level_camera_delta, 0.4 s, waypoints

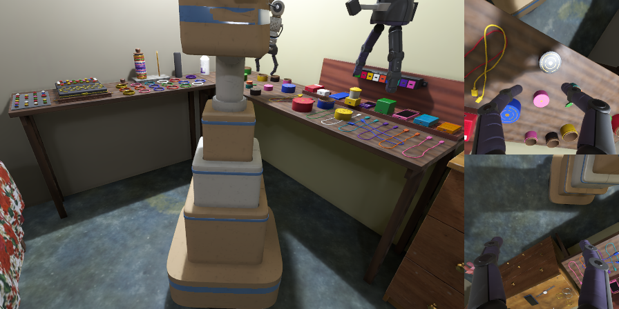R 297 107 541, 0 100 0, 2 0 100, 126, tips 0 -74 146, 0 74 147. L 191 277 1459, -10 99 9, -88 -13 46, 66, tips 0 42 146, 0 -41 146. Base. Camera 1142, 1 49 87, 100 -3 0

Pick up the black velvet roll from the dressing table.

R500500500i500500500 L437478567512475480501t500500500i500500500 B500500500
